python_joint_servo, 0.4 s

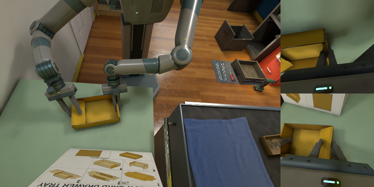R joints -5 56 3 114 -120 70 20, 535 -468 837, 48 20 -85, 2 -97 -22, 43. L joints 65 -16 -100 81 -141 89 -77, 533 -241 801, 48 1 -87, -1 100 1, 9. Torso joints 738. Base. Camera 872 -250 1583, -47 18 -87, 21 97 9
right.servo_j([-0.082, 0.971, 0.060, 1.982, -2.092, 1.217, 0.345])
right.gripper.move(0.043)
left.servo_j([1.143, -0.277, -1.753, 1.408, -2.467, 1.561, -1.351])
left.gripper.move(0.009)
torso.move(0.738)
base.move(0.000, 0.000, 0.000)

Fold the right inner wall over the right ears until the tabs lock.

right.servo_j([-0.046, 0.947, -0.067, 2.039, -2.380, 1.273, 0.416])
right.gripper.move(0.032)
left.servo_j([1.140, -0.279, -1.752, 1.402, -2.466, 1.554, -1.352])
left.gripper.move(0.000)
